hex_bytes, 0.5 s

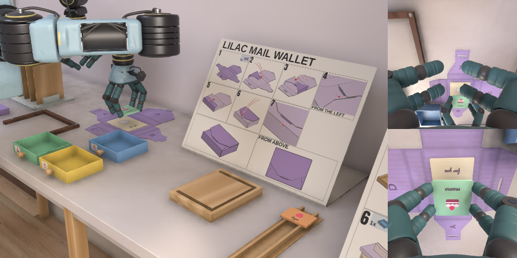R -196 472 1299, 0 100 0, -72 0 -69, 50, tips 19 -33 131, 19 34 131, -19 33 131, -19 -33 131. L -343 389 1409, 0 100 0, 72 0 70, 20, tips 19 18 109, 19 -18 109, -19 -18 109, -19 18 109. Base. Camera 521, 0 38 92, 100 0 0

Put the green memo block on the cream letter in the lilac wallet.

80F7FD8AE800800800AFA8008008008008008008008008008008008007FC7FD7FE800800800D1F800800800800800800800800800800800800800800800
